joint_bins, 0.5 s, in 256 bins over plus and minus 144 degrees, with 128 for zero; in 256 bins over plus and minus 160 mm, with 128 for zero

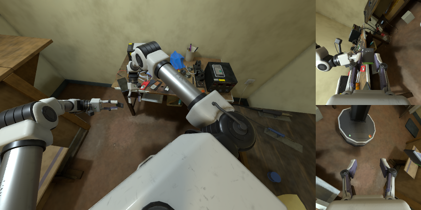R joints 100 1 58 22 -78 -13, 564 -174 103, -53 38 -76, 12 92 38, 63. L joints 94 -10 55 68 -87 -28, 572 -43 159, -42 -86 -29, -27 42 -86, 33. Torso joints 690. Camera 113 -43 739, 43 -32 -84, -60 -80 0

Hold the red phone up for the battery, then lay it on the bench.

130 127 128 111 140 161 185 132 125 123 126 133 168 1 128
